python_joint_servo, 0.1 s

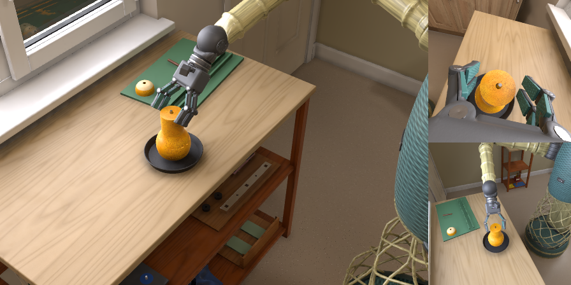R joints 106 35 67 102 107 28 -8, 811 53 162, 28 66 -69, 92 -40 -1, 84. Torso joints 597. Camera 231 1165 1195, 28 -68 -67, -93 -38 0
arm.servo_j([1.844, 0.615, 1.164, 1.779, 1.859, 0.486, -0.146])
arm.gripper.move(0.084)
torso.move(0.597)

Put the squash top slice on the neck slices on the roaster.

arm.servo_j([1.855, 0.618, 1.173, 1.780, 1.871, 0.501, -0.149])
